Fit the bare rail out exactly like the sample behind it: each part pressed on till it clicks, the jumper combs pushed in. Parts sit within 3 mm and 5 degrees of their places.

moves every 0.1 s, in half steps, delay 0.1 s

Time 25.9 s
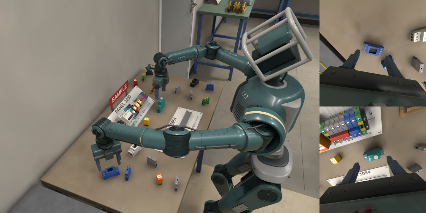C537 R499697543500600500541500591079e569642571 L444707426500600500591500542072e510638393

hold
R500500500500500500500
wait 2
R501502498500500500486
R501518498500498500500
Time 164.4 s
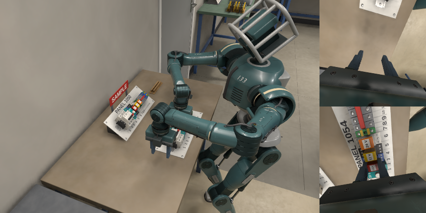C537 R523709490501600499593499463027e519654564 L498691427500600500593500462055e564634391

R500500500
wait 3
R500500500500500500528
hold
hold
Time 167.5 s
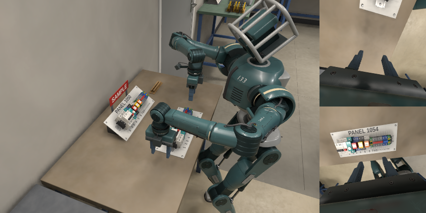C537 R538673506500600500527500596055e522632577 L498691427500600500593500462055e564634391

hold
hold
hold
hold
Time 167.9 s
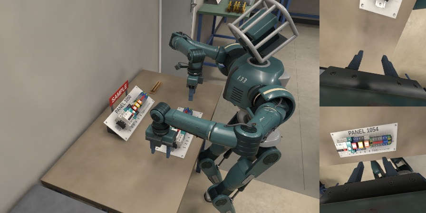C537 R538673506500600500527500596055e522632577 L498691427500600500593500462055e564634391

hold
hold
hold
hold
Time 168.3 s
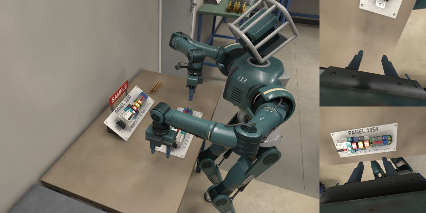C537 R538673506500600500527500596055e522632577 L498691427500600500593500462055e564634391

done
